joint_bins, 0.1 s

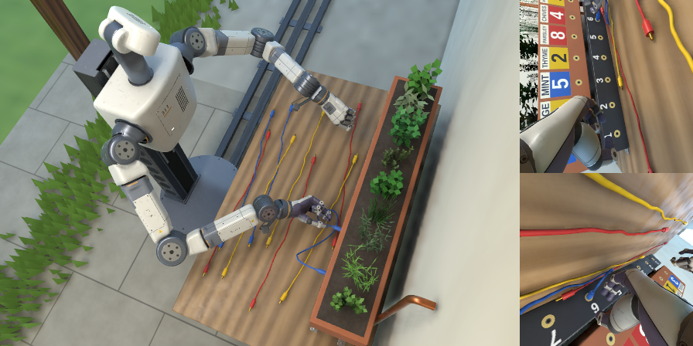R joints 47 35 -62 93 24 -35 -76, 699 -112 71, 98 -9 -16, -1 84 -54, 27, tips 15 26 124, 23 70 124, 6 68 125, -10 41 66, -21 39 60. L joints 34 46 -37 105 24 -55 -23, 649 296 90, 57 48 -67, -65 76 0, 16, tips 17 -25 107, 17 -69 108, 6 -43 74, -10 -40 66, -21 -39 60. Torso joints 662. Base. Camera 799 -553 1422, -26 35 -90, 91 40 -10

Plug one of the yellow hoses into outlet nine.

128 128 128 128 128 128 128 69 128 128 128 128 128 128 128 128 128 128 128 128 128 128 128 128 128 128 128 128 128 128 42 128 128 128 128 128 128 128 128 128 128 128 128 128 128 128 128 128 128 128
